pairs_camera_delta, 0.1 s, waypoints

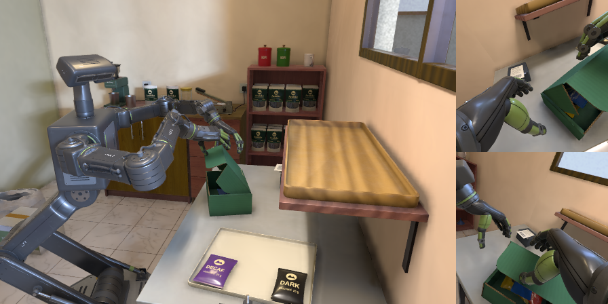R -48 -14 1293, 27 69 67, 90 -43 8, 65, tips 15 6 125, 21 87 125, 4 86 125, -12 87 122, -27 89 109. L -1 -5 1448, 1 100 -3, -98 2 22, 83, tips 14 3 125, 21 -96 125, 4 -96 125, -13 -96 122, -28 -97 106. Base. Camera 636, 0 -94 -34

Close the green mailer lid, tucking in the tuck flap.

R: position x=-1 y=+4 z=+2 rotation rx=+0.0 ry=+0.0 rz=+0.0 grip=+1 thumb thumb_x=+0 thumb_y=-1 thumb_z=-1 index index_x=+0 index_y=+0 index_z=+0 middle middle_x=+0 middle_y=-1 middle_z=+1 ring ring_x=+0 ring_y=+0 ring_z=+0 little little_x=+0 little_y=+0 little_z=+0 | L: position x=+26 y=+32 z=-7 rotation rx=+2.7 ry=+8.8 rz=+3.7 grip=-1 thumb thumb_x=+0 thumb_y=+0 thumb_z=+0 index index_x=+0 index_y=+0 index_z=+0 middle middle_x=+0 middle_y=+0 middle_z=+0 ring ring_x=+0 ring_y=-1 ring_z=+0 little little_x=+0 little_y=+0 little_z=+0 | base forward=+0 left=+0 turn_left=+0.0
